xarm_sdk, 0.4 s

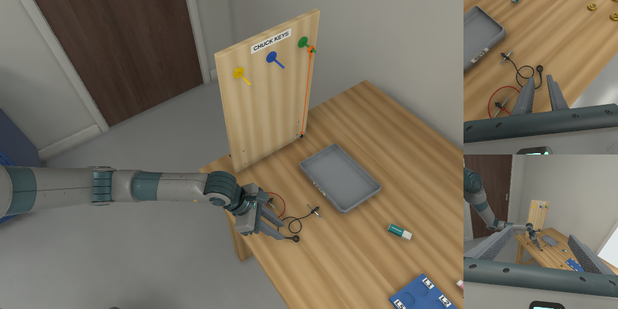R 538 -62 1371, -14 98 -15, 98 16 9, 128. L 519 607 856, 55 14 -83, 26 -97 0, 28. Camera 635 215 1781, -31 52 -80, 91 39 -10
right.set_servo_cartesian([537.9, -61.8, 1370.5, 146.8, -80.0, 131.9])
right.set_gripper_position(850)
left.set_servo_cartesian([519.0, 607.2, 856.1, 179.9, -34.3, 15.0])
left.set_gripper_position(186)

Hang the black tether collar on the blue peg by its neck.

right.set_servo_cartesian([538.0, -61.7, 1370.4, 146.5, -80.0, 132.3])
left.set_servo_cartesian([541.5, 614.0, 823.9, 179.9, -34.4, 15.0])
